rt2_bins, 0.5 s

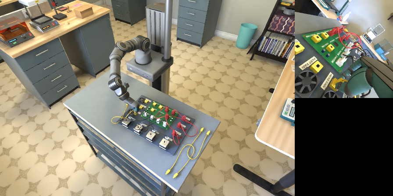R 537 327 897, 0 5 -100, -3 100 5, 0, tips 13 31 104, 14 48 105, 5 38 52. Base. Camera 1007 849 1758, -51 -45 -73, -62 78 -5

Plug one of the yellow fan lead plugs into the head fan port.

0 128 128 129 128 128 128 248 125 104 140 123 152 141 128 128 128 128 128 128
